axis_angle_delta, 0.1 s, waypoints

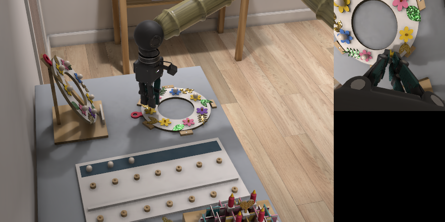R 789 -353 56, 0 -1 -100, 42 91 -1, 10. Camera 617 842 961, 8 -78 -62, -99 -11 1

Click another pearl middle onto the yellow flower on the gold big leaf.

position: 0.0 0.1 -0.6; rotation: 0.37 -0.93 -0.06 0.4; gripper: 0.0
